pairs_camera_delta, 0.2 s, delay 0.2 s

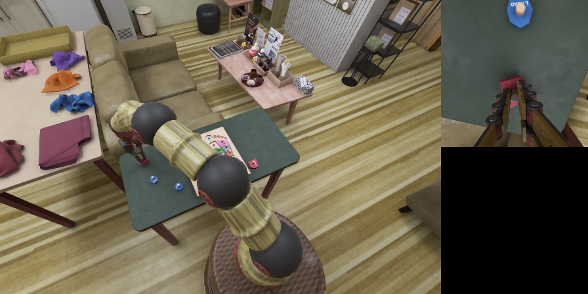R -419 59 1064, -1 56 83, -75 55 -37, 11. Base. Camera 966, 1 -56 -83

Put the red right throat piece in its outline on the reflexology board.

position x=+71 y=-40 z=-33 rotation rx=+0.3 ry=-18.9 rz=-28.0 grip=-3 | base forward=+0 left=+0 turn_left=+0.0
